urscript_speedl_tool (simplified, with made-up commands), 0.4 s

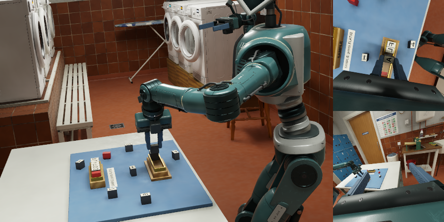R 165 210 2008, -90 9 -43, -43 0 90, 110. L -82 516 1423, -6 95 31, 98 0 19, 27. Base. Camera 617, -2 27 96, 100 8 0

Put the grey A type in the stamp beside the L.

right: speedl(in_tool([0.000, 0.000, 0.000, 0.00, 0.00, 0.00]), a=5)
right: rq_move(0)
left: speedl(in_tool([-0.007, 0.000, 0.026, 0.00, 0.00, 0.00]), a=5)
left: rq_move(253)
set_base([0.000, 0.000, 0.000])
